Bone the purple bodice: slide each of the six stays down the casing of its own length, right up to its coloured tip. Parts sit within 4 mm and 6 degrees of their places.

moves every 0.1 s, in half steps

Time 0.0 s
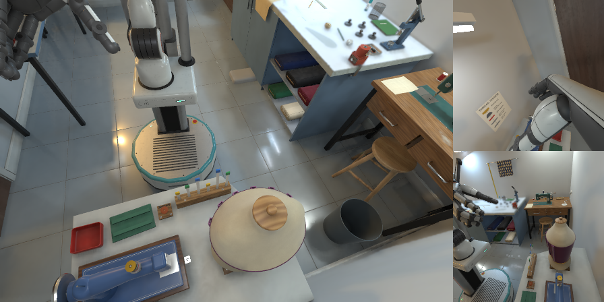C558 R435561331538553425413494452137t521485675i530648677m506649678r482650673l460647646e422553498

hold
Ri499500500m500497500
Ri497500500m500473498r500485502l500497502
Ri494500500m501438479r501441491l502469509
Ri493500499m502424446r502417458l509424494
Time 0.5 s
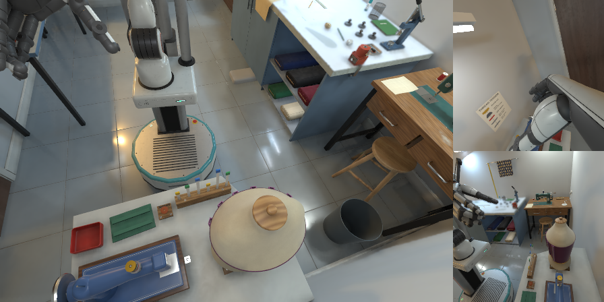C558 R435561331538553425413494452126t521485675i527648677m506615673r482625674l461637651e422553498

Rm503446440r503431425l510415454
Rm502478458r502470436l506447436
Rm501496484l501488453
Rm500499491r501500492l500502479
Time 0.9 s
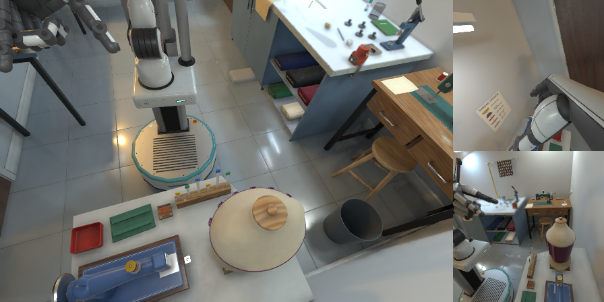C558 R435561331538553424413494452097t521484675i522643678m509562612r485557597l469554593e422553498

Rt505501501i502506499m500500494r501500497l501500496
Rt507507501i508507498
Rt504521504i507485504r500500499
Rt500528505i507484504
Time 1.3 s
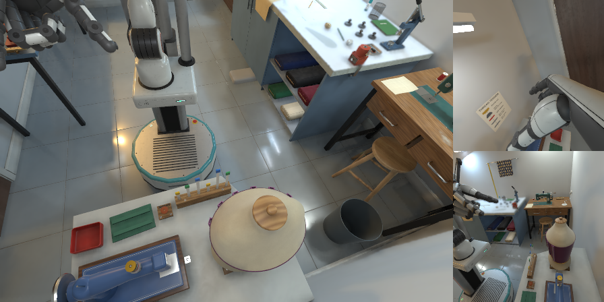C558 R435561331538553424413494452096t527488676i527648677m509562606r486557594l470554589e422553498

Rt497513504i503484504
Rt499507501i501484502
Rt502512500i500484502
Rt501509501i499484501
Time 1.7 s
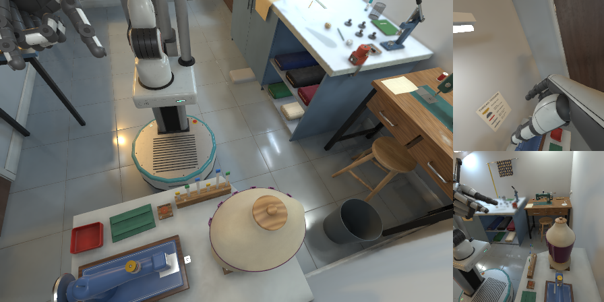C558 R435561331538553424413494452058t526512681i531620682m509562606r486557595l470554589e422553498

Rt501508500i499487500
Rt501509499
Ri500494499
Rt501510498i500495499
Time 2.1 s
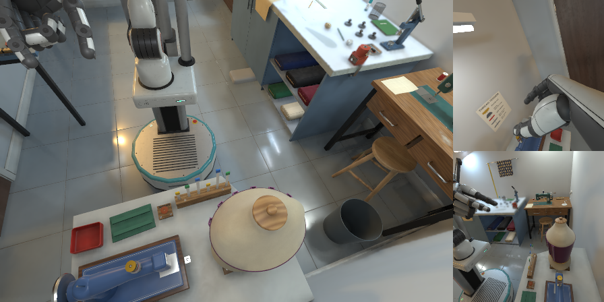C558 R435561331538553424413494452037t528526681i530607682m509562606r486557595l470554589e422553499

Rt501510498i500495499
Rt501507499
R501506494504496501500t501505499i500498499
R504516483511492504500t501504499i500498499
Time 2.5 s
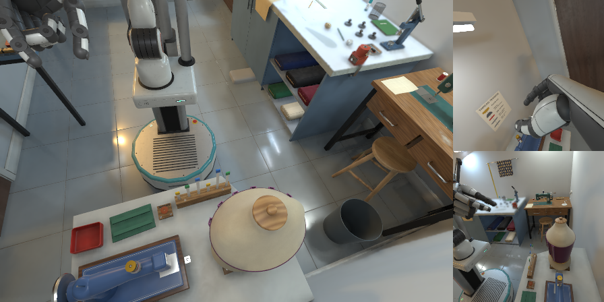C558 R436561331539554426413495451026t529535679i530601681m509562606r486557595l470554589e423553498

R509534469518484506500i500498499
R515550460520476508500t500504499i500497499
R521566456519470504500t500504499i500497499
R526580459514466499500i500497499
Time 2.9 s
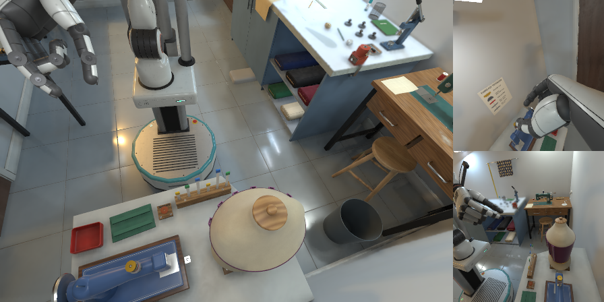C558 R439572324547566441423499437019t529540678i530598680m509562606r486557595l470554589e427549488

R528586469506470492500i500497499
R530586479499478488500i500497499
R530584489497484486500i500497499
R531584499494492485500
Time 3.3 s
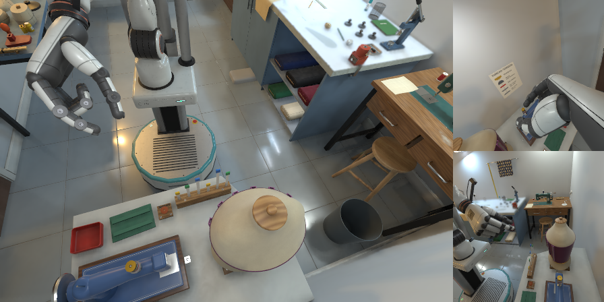C558 R447590319561563453436506424015t529542677i530594678m509562606r486557595l470554589e428547481

R532580505492498483500
R531574509493502485500
R529568510495506489500
R527562512498506490500
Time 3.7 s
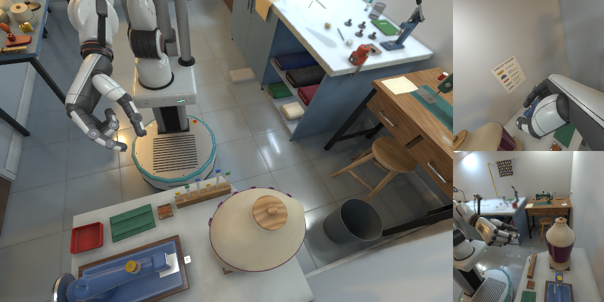C558 R454606321567554449436508424015t529542677i530593678m509562606r486557595l470554589e428547481

R525554513498506492500
R517540511499506496500
R510524508500504498500
R508518506502504498500
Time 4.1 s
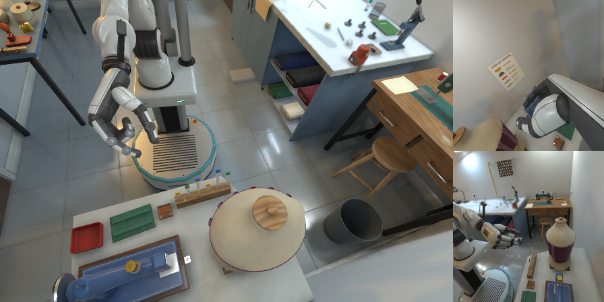C558 R458615323567551446433510426015t529542677i530593678m509562606r486557595l470554589e426547480

R508520506502504498500
R510518506
R510516506500502498500
R510516506500504498500
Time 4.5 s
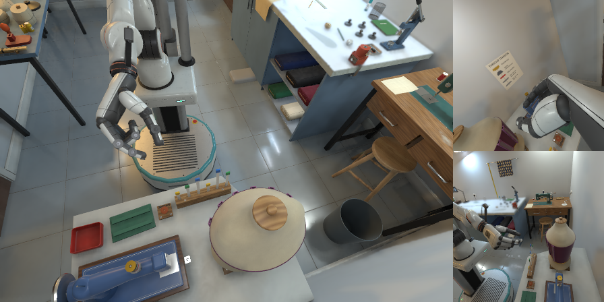C558 R460618324566551445432511428015t529542677i530593678m509562606r486557595l470554589e426547480

R510518506502504498500
R508518506502504500500
R510520506502506500500
R519532512504508499500
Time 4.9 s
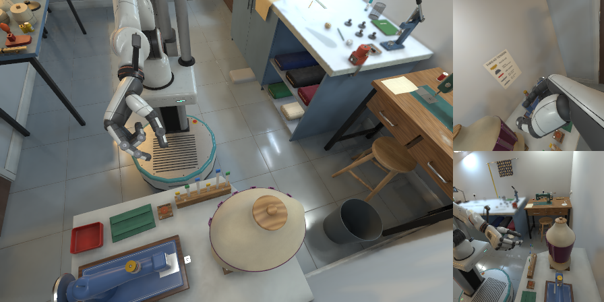C558 R462622325565550443430512430015t529542677i530593678m509562606r486557595l470554589e425546479

R529550520506512501500
R536562525507516503500
R544574531510520506500
R551582535512522509500
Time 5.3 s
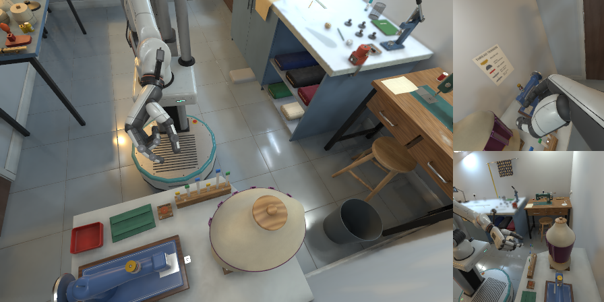C558 R469636330556555438421514440015t529542677i530593678m509562606r486557595l470554589e423546473

R554586539516522515500
R556584540519522518500
R554578539519522522500
R549570536516520525500
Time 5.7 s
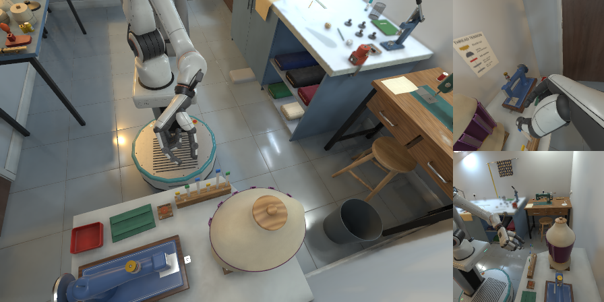C558 R479654339536569437410508457015t529542677i530593678m509562606r486557595l470554589e432545457

R541556528513516522500
R529536518509512514500
R512518509
hold
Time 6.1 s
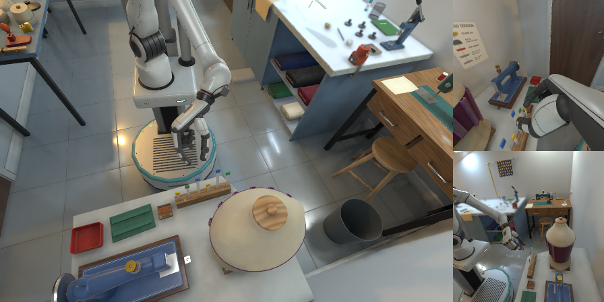C558 R485664344521576439406499466015t529542677i530593678m509562606r486557595l470554589e444547448

R498498498
hold
R500498500500500500500
hold
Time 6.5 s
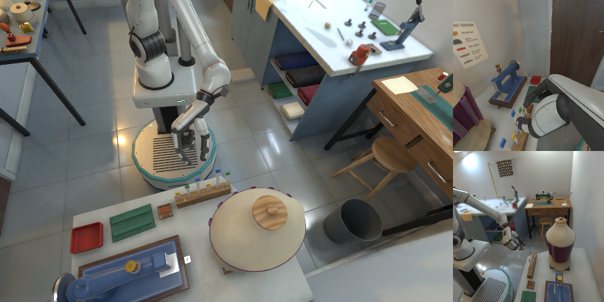C558 R485664344522576439406499466015t529542677i530593678m509562606r486557595l470554589e444547448

hold
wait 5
R496496501
hold
R496498499
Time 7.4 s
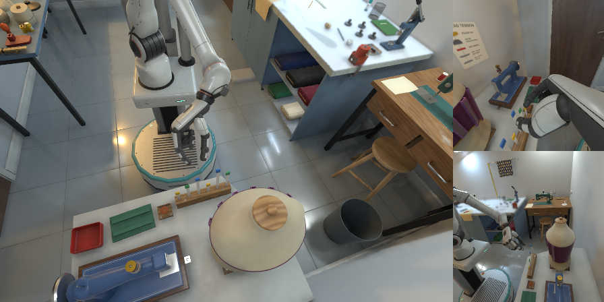C558 R485663344521576439406499466015t529542677i530593678m509562606r486557595l470554589e444547448

hold
hold
R500510482
R501524461
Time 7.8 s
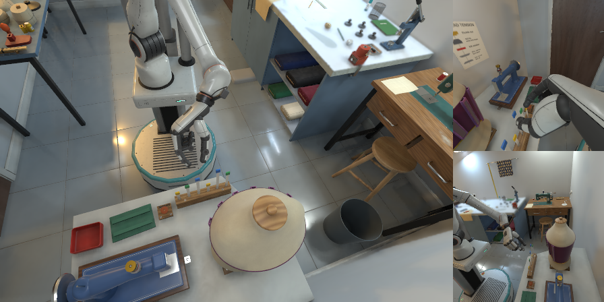C558 R485665341522576439406499466015t529542677i530593678m509562606r486557595l470554589e445548447

R503534452502502502500
R504536456
R507534466
R505528476
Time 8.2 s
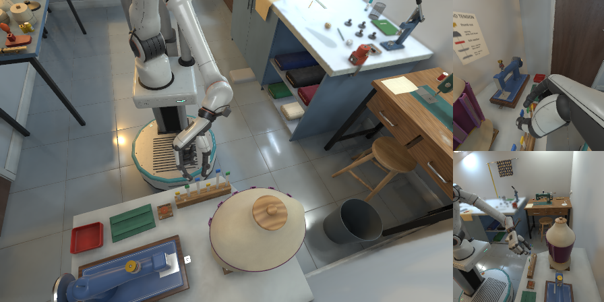C558 R487673332520577440406499466015t529542677i530593678m509562606r486557595l470554589e452552438

R501516487
hold
hold
hold
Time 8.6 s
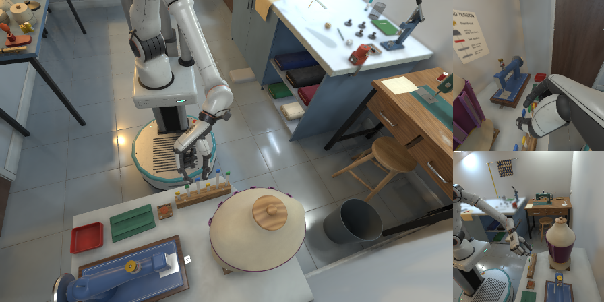C558 R487674331520577440406499466015t529542677i530593678m509562606r486557595l470554589e454553435

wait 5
R500496502
R503492503
hold
hold
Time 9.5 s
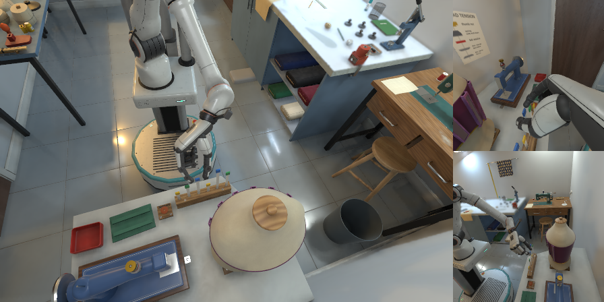C558 R488673331520577440406499466015t529542677i530593678m509562606r486557595l470554589e454553436

hold
Rt499507500i500497500
Ri501496500
Rt500507500i501496500
Rt501507499i501495499
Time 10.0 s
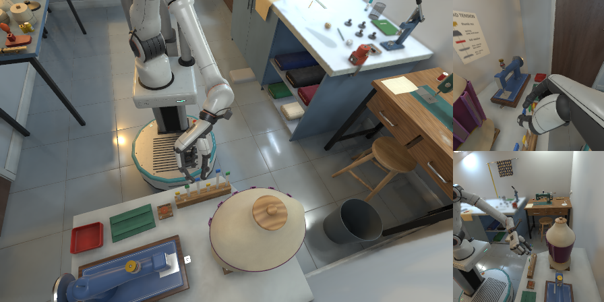C558 R487673331520577440406499466005t529549677i531589678m509562606r486557595l470554589e454553436

Rt501505500i500495499
Rt500502500i499495499
Rt500504499i499495499
Rt501506498
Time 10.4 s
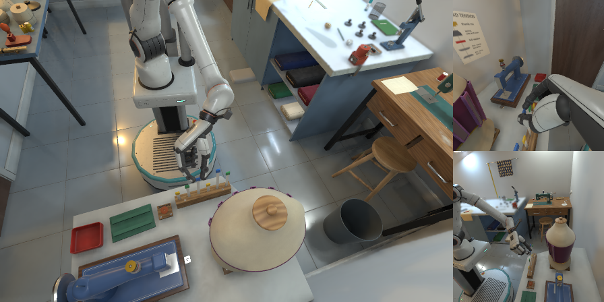C558 R487673331520577440406499466002t529552677i531586678m509562606r486557595l470554589e454553436

hold
Rt502507498
Rt502508498
hold
